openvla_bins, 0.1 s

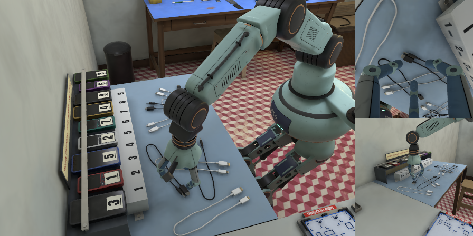R 11 162 749, -3 72 70, -59 -58 57, 56, tips 0 -36 147, 32 18 147, -31 18 147. Base. Camera 672, 0 -75 -66

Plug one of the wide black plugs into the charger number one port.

128 129 129 128 128 128 100 128 128 128 128 128 128 128 128 128 128 128 128
